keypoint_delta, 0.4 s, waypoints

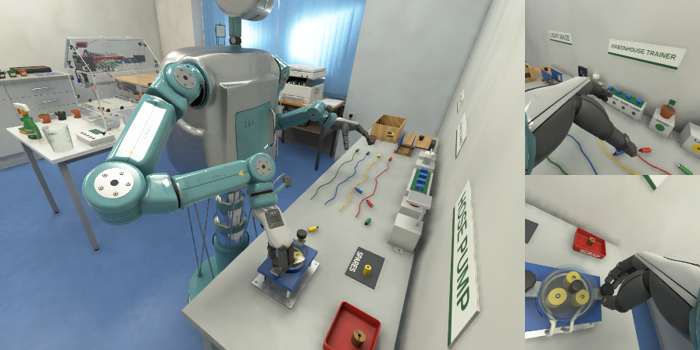R 53 466 410, 1 100 -1, 39 -1 -92, 23, tips 13 28 124, 25 66 125, 6 66 125. L 403 373 933, 33 63 -70, -93 11 -34, 96, tips 15 12 123, 21 -106 124, 4 -106 125. Base. Camera 575, 2 49 87, 100 -4 0

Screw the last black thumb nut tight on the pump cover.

R500500500496501510504500491t503495500i499505500m500505500 L500500500
